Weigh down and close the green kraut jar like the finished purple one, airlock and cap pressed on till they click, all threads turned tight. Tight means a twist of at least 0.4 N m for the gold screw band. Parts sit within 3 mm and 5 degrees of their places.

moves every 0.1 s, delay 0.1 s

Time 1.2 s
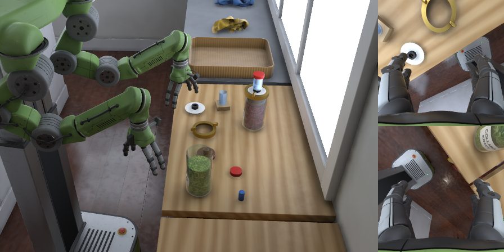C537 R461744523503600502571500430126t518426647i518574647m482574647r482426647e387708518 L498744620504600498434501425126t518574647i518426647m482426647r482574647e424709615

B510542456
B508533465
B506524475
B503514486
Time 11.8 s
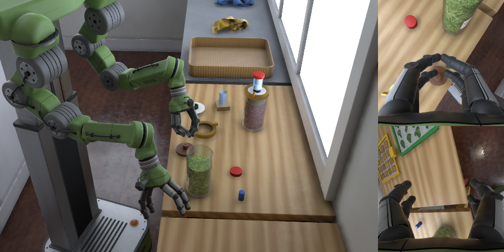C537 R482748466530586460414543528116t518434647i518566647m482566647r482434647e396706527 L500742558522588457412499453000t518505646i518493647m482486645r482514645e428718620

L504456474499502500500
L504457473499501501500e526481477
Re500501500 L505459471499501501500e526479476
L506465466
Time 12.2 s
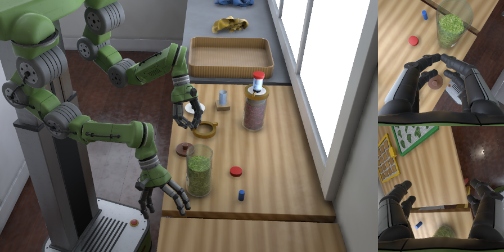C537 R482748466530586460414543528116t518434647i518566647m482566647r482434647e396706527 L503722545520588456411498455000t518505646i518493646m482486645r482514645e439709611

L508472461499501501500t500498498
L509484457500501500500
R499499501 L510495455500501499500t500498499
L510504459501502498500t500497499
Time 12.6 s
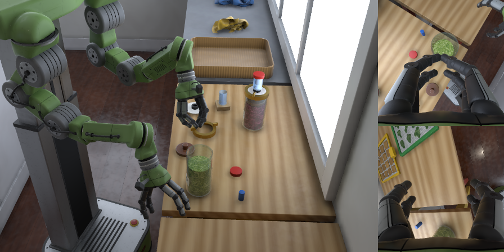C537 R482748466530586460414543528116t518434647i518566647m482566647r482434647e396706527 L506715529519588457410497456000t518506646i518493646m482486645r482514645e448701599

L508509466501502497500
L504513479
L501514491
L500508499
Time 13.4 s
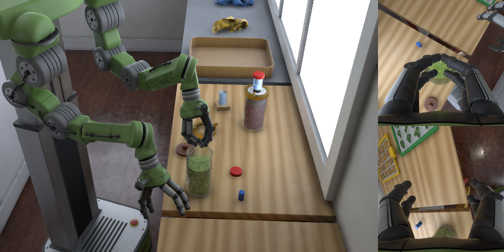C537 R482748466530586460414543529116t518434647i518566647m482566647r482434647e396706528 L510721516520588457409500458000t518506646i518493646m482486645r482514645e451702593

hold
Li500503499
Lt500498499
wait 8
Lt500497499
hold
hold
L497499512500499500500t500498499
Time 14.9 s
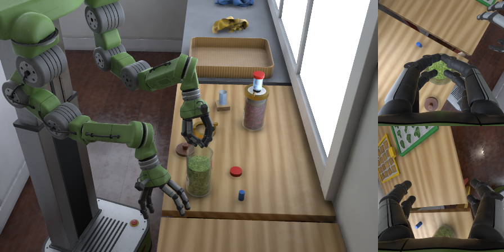C537 R482748466530586460414543529116t518434647i518566647m482566647r482434647e396706528 L510721516520588457409500457000t518506646i518493646m482486645r482514645e451702593

L494499525500499501500t500504500i500497500m500497501r500503501
L491502536499498501500t500515501i500487501m500492502r500508502e488512522
L489505544499497501500t500521501i500480501m500489502r500512502e482516528
Re501500499 L489513546500498499500t500517500m500491501r500510501e479519530
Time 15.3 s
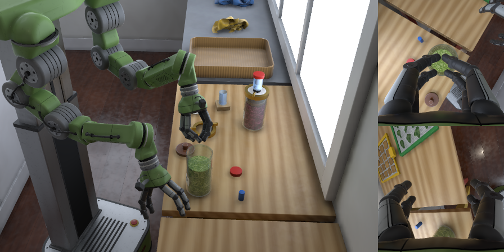C537 R482748466530587460414543528116t518434647i518566647m482566647r482434647e396707527 L507722530521588457411499454020t518519647i518483647m482480646r482520647e445707602

L490521544501498498500i500490500r500506500
L491530541501498498500t500502500
L491534538
L492537535
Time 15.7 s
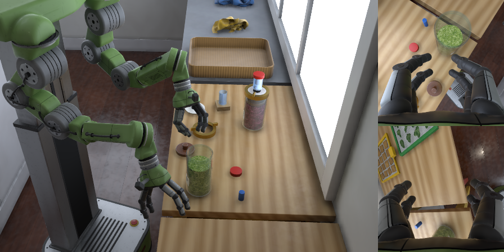C537 R482748466530587460414543528116t518434647i518566647m482566647r482434647e396707527 L503732546524587457412502453038t518527647i518473647m482475647r482526647e433716615

L492538534501499501500i500501500
L492539534t500499500
L492538533501500501500
L493534529501500501500
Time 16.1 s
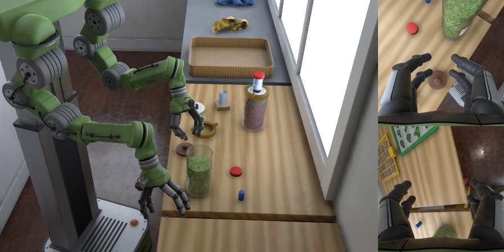C537 R482748466530587460414543528116t518434647i518566647m482566647r482434647e396707527 L500749560524588458412501452037t518527647i518473647m482474647r482526647e422722624

L494530523
L496525514
L498519507
L499511503
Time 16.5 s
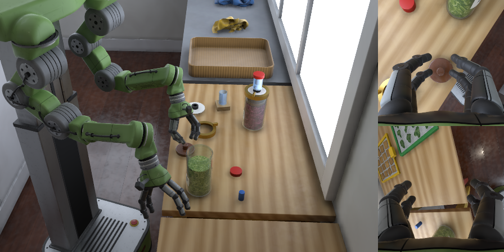C537 R482748466530586460414543528116t518434647i518566647m482566647r482434647e396707527 L498762569523588459412501452036t518526647i518474647m482474647r482526647e416725627

hold
hold
hold
Re500495500 L499506500500500501500e500495500
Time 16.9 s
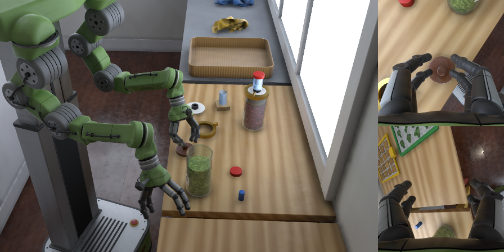C537 R482748466530586460414543528116t518434647i518566647m482566647r482434647e396707527 L498763569523588459412501452036t518526647i518474647m482474647r482526647e416725627

L498512499t500497500i500504500m500503500r500497500e499496501
L498513499t500494500i500506500m500505500r500495500e498501501
Re500501500 L498512500500499500500i500506500m500505500r500495500e499505501
L499507500t500494500i500506500m500505500r500495500
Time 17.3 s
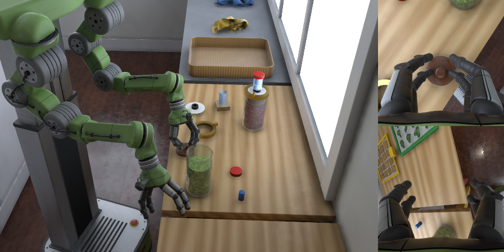C537 R482748466530586460414543528116t518434647i518566647m482566647r482434647e396706527 L498768568522589459413500451027t518521647i518479647m482478647r482522647e416725627

Lt500495500i500506500m500505500r500495500
Lt500495500i500506500m500505500r500495500
Lt500495500i500506500m500505500r500495500
Lt500495500i500506500m500501500r500499500
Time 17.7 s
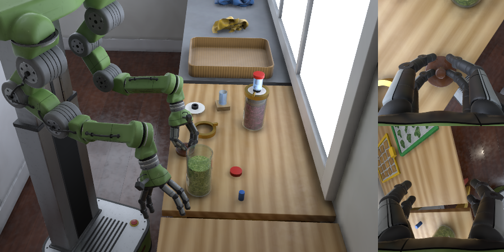C537 R482748466530586460414543528116t518434647i518566647m482566647r482434647e396706527 L498768568523588459413500451014t518515647i518485647m482482647r482518647e416725628

Lt500495500i500506500
Lt500495500i500506500
Lt500495500i500507500
Lt500495500
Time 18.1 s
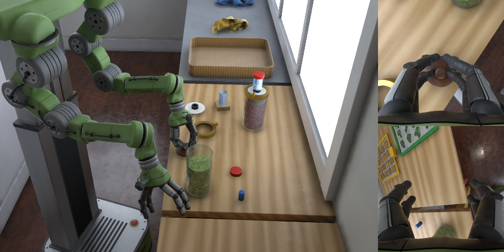C537 R482748466530586460414543528116t518434647i518566647m482566647r482434647e396706527 L498768568523588459413500451000t518509647i518492647m482481647r482518647e416725628

Lt500497499i500505498m500505499r500495499
Lt500488493i500518489m500520492r500480492
Lt500485491i500524486m500526489r500475489
Lt500492496i500513493m500515494r500485494
Lt500500499i500502499m500505499r500496499
hold
Lt500500499
Lr500495498
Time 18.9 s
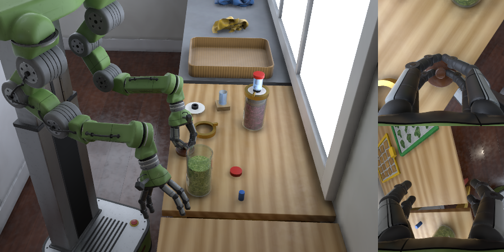C537 R482748466530586460414543528116t518434647i518566647m482566647r482434647e396706527 L498768568523588459413500451000t518508646i518495646m482482647r482517647e416725628

L499499501
L499492501
L499484500
L499480500t500498499
L499482500
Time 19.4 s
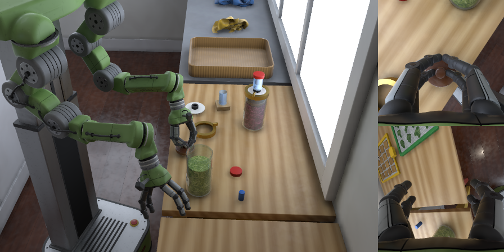C537 R482748466530586460414543528116t518434647i518566647m482566647r482434647e396706527 L498764568523588459413500451000t518508646i518495646m482482647r482517647e416724627

L499489500
hold
Lt500498500
hold
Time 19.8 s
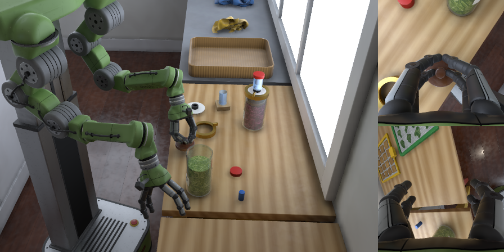C537 R482748466530586460414543528116t518434647i518566647m482566647r482434647e396706527 L498761568523588459413500451000t518508646i518495646m482482647r482517647e417723627

hold
L499498501t500497499
Li500504498
hold
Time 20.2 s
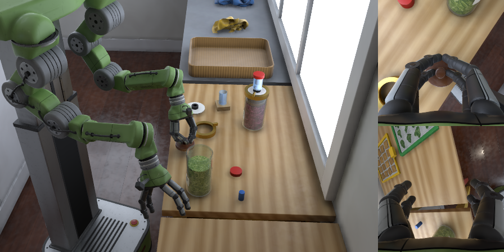C537 R482748466530586460414543528116t518434647i518566647m482566647r482434647e396706527 L498761568523588459413500451000t518508646i518495646m482482647r482517647e417723627

hold
hold
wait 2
Lt500498499i500503498
hold
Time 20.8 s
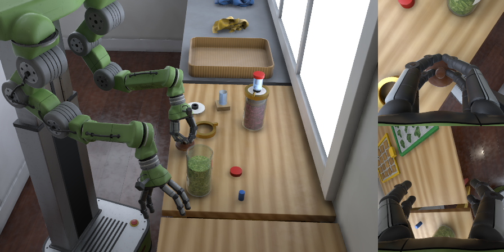C537 R482748466530586460414543528116t518434647i518566647m482566647r482434647e396706527 L498761568523588459413500451000t518508646i518494646m482482647r482517647e417723627

Li500503499
hold
hold
hold
Lt500497499i500504498
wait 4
Lt500498500i500503499
hold
Lt500498499
hold
L500493497
L501485493i500504498
L502475487499501500500
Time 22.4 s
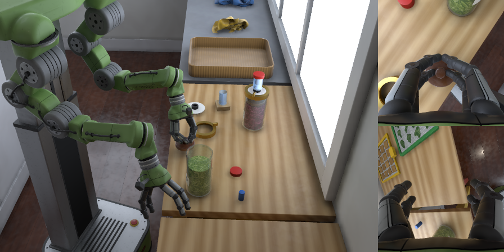C537 R482748466530586460414543528116t518434647i518566647m482566647r482434647e396706527 L498759567523588459413500451000t518507646i518494646m482482647r482517647e418722626

L502466482
L503459479499501500500
L504456477499501500500
L504454476498501500500
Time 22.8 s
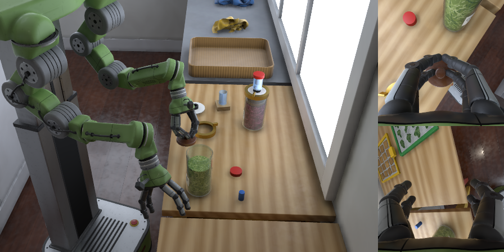C537 R482748466530586460414543528116t518434647i518566647m482566647r482434647e396706527 L500743558522588458412499452000t518508646i518495646m482482647r482517647e426717622

L504454475498501500500
L505456473498501501500e525481479
L506458471e528481477
L507462467499501501500e530481473
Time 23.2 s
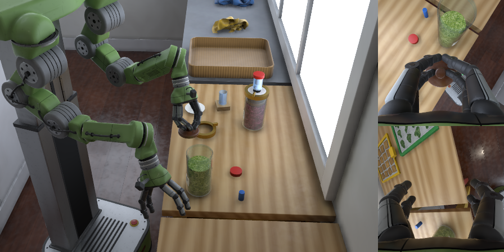C537 R482748466530586460414543528116t518434647i518566647m482566647r482434647e396705528 L502727548521587456412497453000t518508646i518495646m482482647r482517647e437709613

R499500500 L508469462499501502500
L509480457500501502500
L510491454501502500500
L510500457502502498500
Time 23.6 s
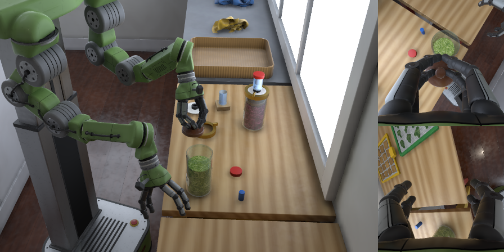C537 R482748466530586460414543528116t518434647i518566647m482566647r482434647e396705528 L507716530517588456411495455000t518508646i518495646m482482647r482517647e448701600

L509505463502502496500
L505509474501502497500
L502512487500501498500
L500510496
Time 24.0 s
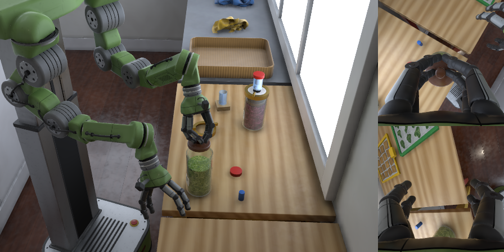C537 R482748466530586460414543528116t518434647i518566647m482566647r482434647e396705528 L510720516518589459410499457000t518508646i518495646m482482647r482517647e452700592

hold
L500499502499500499500
hold
hold
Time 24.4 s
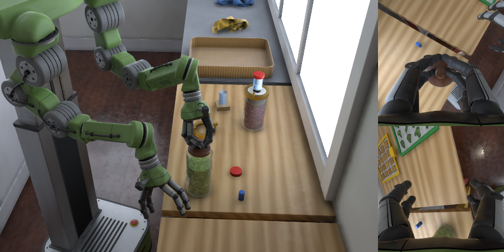C537 R482748466530586460414543528116t518434647i518566647m482566647r482434647e396705528 L510722515519589458409500458000t518508646i518495646m482482647r482517647e451701592

L499499501
hold
hold
hold
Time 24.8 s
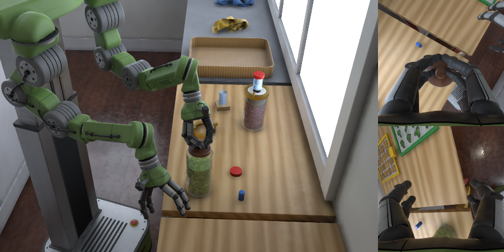C537 R482748466530586460414543528116t518434647i518566647m482566647r482434647e396705528 L510722515519589458409500458000t518508646i518495646m482482647r482517647e451701592

hold
hold
hold
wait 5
L499501502499500499500
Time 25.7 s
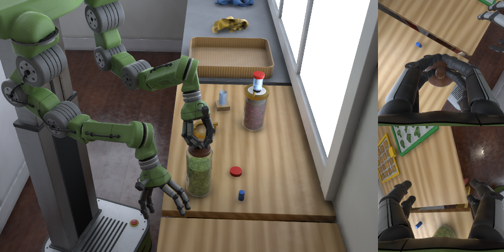C537 R482748466530586460414543528116t518434647i518566647m482566647r482434647e396705528 L510722515519589458409500458000t518508646i518495646m482482647r482517647e451701592

L499506502
L500512501
L500514501
L500515502
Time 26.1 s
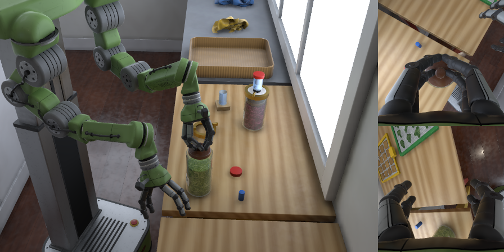C537 R482748466530586460414543528116t518434647i518566647m482566647r482434647e396705528 L510726515520588457409500458000t518508646i518495646m482482647r482517647e450704593

L499514501
L499513501i500503499
L499507502t500503500i500498500m500503499r500497499
Lt500510500i500489500m500498499r500502499
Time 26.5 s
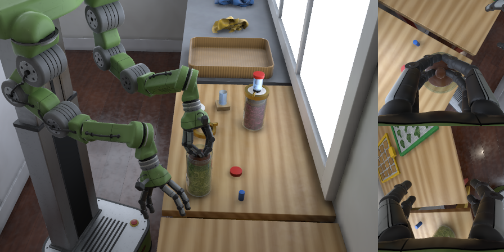C537 R482748466530586460414543528116t518434647i518566647m482566647r482434647e396705528 L510733515520588457409500458000t518508646i518495646m482482647r482517647e449707594

Lt500514501i500484501m500495500r500505500
Lt500512501i500485501r500505500
Lm500495500r500506500
Lm500495500r500505501
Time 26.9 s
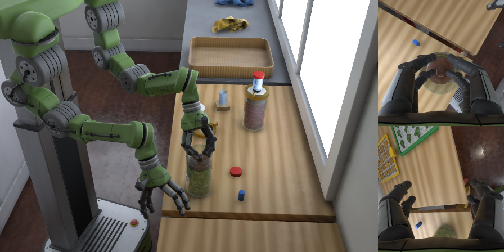C537 R482748466530586460414543528116t518434647i518566647m482566647r482434647e396705528 L510732515520588457409500458028t518522647i518479647m482479647r482520646e449706595

Lm500495500r500505501
Lr500505501
hold
Lm500496501
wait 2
L499491501
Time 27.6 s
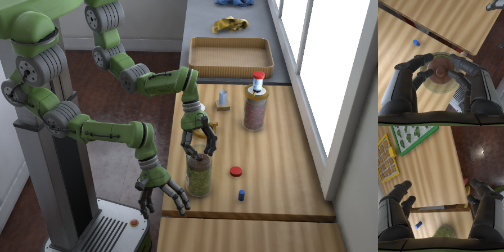C537 R482748466530586460414543528116t518434647i518566647m482566647r482434647e396705528 L510732515520588457409500458030t518523647i518477647m482476647r482524646e449706594

L499481501t500503500i500497500m500495501r500505501
L500475503t500507500i500493500m500494500r500506500e505491495
L500477508500499500500m500496500r500504500e504494498
L500484522501496502500
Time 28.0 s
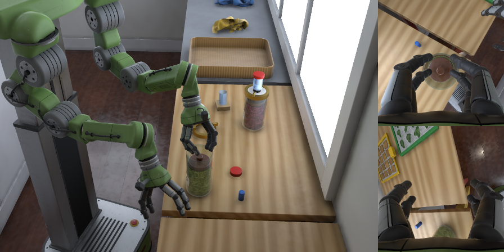C537 R482748466530587460414543528116t518434647i518566647m482566647r482434647e396705528 L511724516520588457410500457041t518529647i518472647m482470647r482529647e450703593

L501493536501493504500
L502500547501492504500
L502502553501491505500
L502504555502490505500
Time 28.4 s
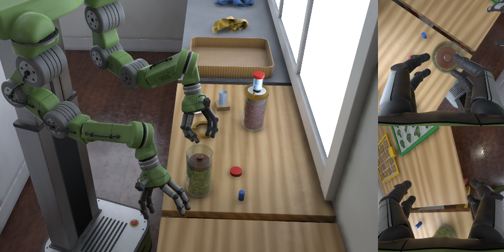C537 R482748466530587460414543528116t518434647i518566647m482566647r482434647e396705528 L511722532520589460414496448044t518530647i518470647m482470647r482530647e447704603

L502506554502490504500
L501509553502490504500
Re501499500 L500511552502490504500e488511520
L500513552503490503500e488514517
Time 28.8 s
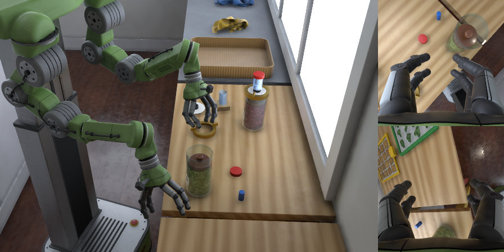C537 R482748466530587460414543528116t518434647i518566647m482566647r482434647e396705528 L512726555520591465424492436044t518530647i518470647m482470647r482530647e441707613

L501515552503489502500e485511517
Re501501499 L500516551502489502500e484510516
L500516551502490502500e483508514
Re501498500 L500517551502490501500e484509512
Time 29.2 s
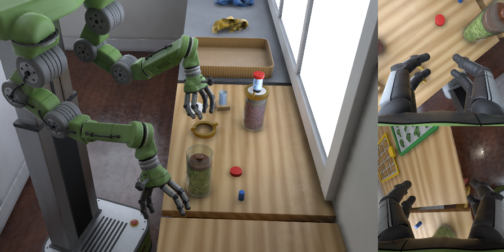C537 R482748466530587460414543528116t518434647i518566647m482566647r482434647e396705528 L513732577523593470435491425044t518530647i518470647m482470647r482530647e434711621

L499518551502490501500
L499519551502490500500
L499519550502489500500
L499519549502489500500
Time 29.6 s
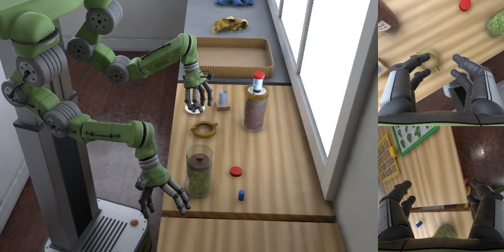C537 R482748466530586460414543528116t518434647i518566647m482566647r482434647e396705527 L513740599526593475447492416044t518530647i518470647m482470647r482530647e427715624

L499520550502490499500
Re499500500 L498521550502490499500e489513502
L498521549502489498500
L498522548502489496500
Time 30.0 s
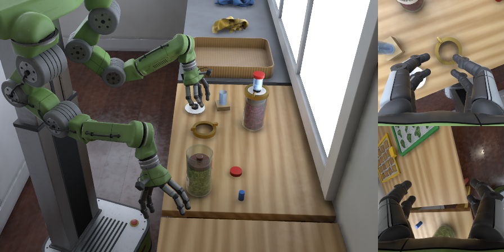C537 R482748466530586460414543528116t518434647i518566647m482566647r482434647e396705527 L513749621530593481460494408044t518530647i518470647m482470647r482530647e422720625

L497523547502489495500
L496523542502490494500
Re499500500 L495522534502492493500e487515495
L496521521502495495500
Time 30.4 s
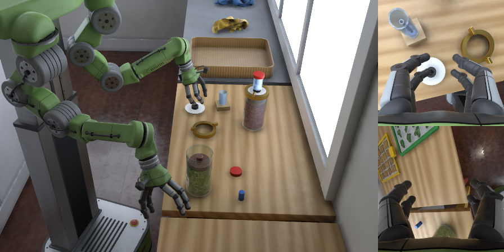C537 R482748466530586460414543528116t518434647i518566647m482566647r482434647e396705527 L512759640539591487474498403044t518530647i518470647m482470647r482530647e417725624

L498518510501497498500
L499511504
hold
hold
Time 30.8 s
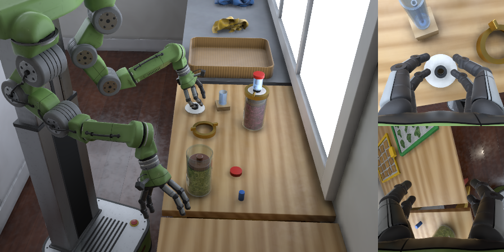C537 R482748466530586460414543528116t518434647i518566647m482566647r482434647e396705527 L512765644542590489477499403044t518530647i518470647m482470647r482530647e415727623

hold
L498505500501500499500
L498510500t500496500i500504500m500504500r500496500
L498511500t500494500i500506500m500506500r500494500
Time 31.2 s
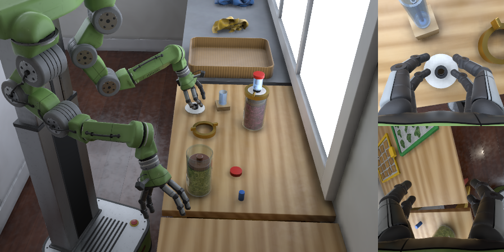C537 R482748466530586460414543528116t518434647i518566647m482566647r482434647e396705527 L511767644543590490477500403042t518529647i518471647m482470647r482529647e414728622

L498509501t500494500
L498506500t500494500i500506500m500506500r500494500
Lt500495498i500506498m500507498r500494498
Lt500486495i500520493m500521493r500479493
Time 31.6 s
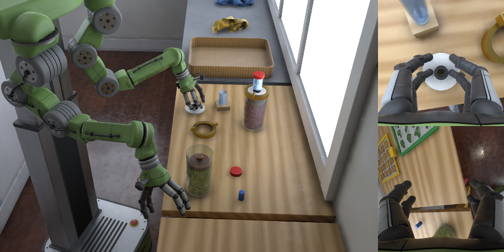C537 R482748466530586460414543528116t518434647i518566647m482566647r482434647e396705527 L511770644543590490478501403027t518521647i518478647m482477647r482523647e414728622

L499502501t500478491i500531486m500532486r500468486
hold
Lt500511504i500486506m500499501r500500501
Lt500513505
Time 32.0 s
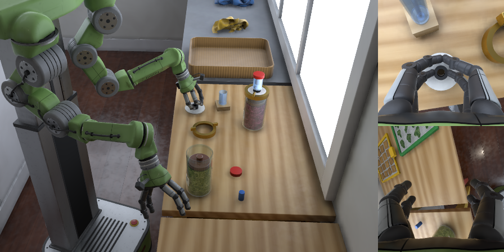C537 R482748466530586460414543528116t518434647i518566647m482566647r482434647e396705527 L511770644543590490477501403000t518509642i518496641m482480646r482521646e414728622

Lr500500501
L499502500m500500501r500499501
L499501500
L499494500
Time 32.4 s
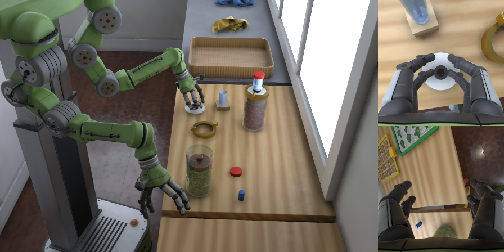C537 R482748466530586460414543528116t518434647i518566647m482566647r482434647e396705527 L511769644543590491478500403024t518520646i518480647m482478647r482522647e414728622

L499487500m500501500r500498500
L500483500
L499484500m500502499
L499489500m500503499
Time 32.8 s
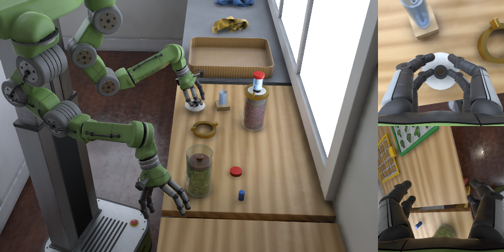C537 R482748466530586460414543528116t518434647i518566647m482566647r482434647e396705527 L511764644543590491478501403024t518520646i518480647m482478647r482522647e414727623

Lr500497499
Lm500503499
hold
L499498499r500497499
